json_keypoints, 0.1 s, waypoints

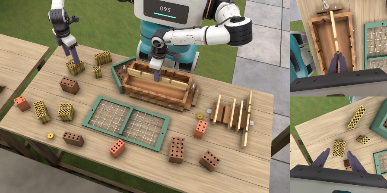R 338 -427 104, 0 0 -100, 47 88 0, 74. L 314 27 94, 0 0 -100, 100 -1 0, 7. Base. Camera 1034 201 1029, -53 -17 -83, -32 95 1
{"right": {"points": [338.6, -426.7, 223.8, 316.2, -468.3, 103.9, 360.3, -385.6, 103.6]}, "left": {"points": [314.1, 26.9, 213.9, 327.6, 26.5, 93.9, 300.5, 26.6, 93.9]}, "base": [0.0, 0.0, 0.000]}

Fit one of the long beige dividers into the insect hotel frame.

{"right": {"points": [338.8, -426.5, 224.2, 316.7, -468.2, 104.3, 360.4, -385.3, 104.0]}, "left": {"points": [315.8, 28.5, 206.5, 325.7, 28.2, 86.5, 305.7, 28.3, 86.6]}}
